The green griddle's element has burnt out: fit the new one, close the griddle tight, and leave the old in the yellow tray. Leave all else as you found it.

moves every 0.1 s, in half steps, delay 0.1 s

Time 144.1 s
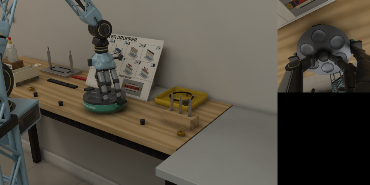C521 R457637615500600500528500404026t500474675i530594676m500524678r470594677e393480575

R500496500500592500500
R500494500500574500500
R500494500500552500500e488502506
R500496500500542500500
R500496500500540500500
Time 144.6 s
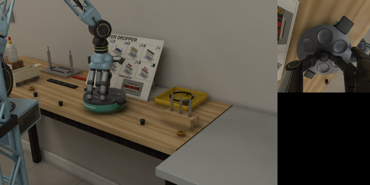C521 R457637615500600500468500405026t500474675i530594676m500524678r470594677e389481580

R500494500500540500500
R500494500500540500500
R500496500500540500500
R500496500500540500500
R500494500500540500500
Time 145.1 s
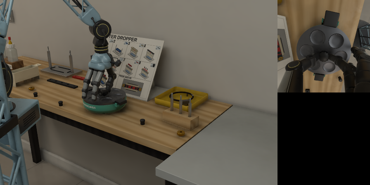C521 R457637615500600500432500427026t500474675i530594676m500524678r470594677e385482584

R500496500500540500500
R500496500501526498500e484504513
hold
R500496500500502500500
hold
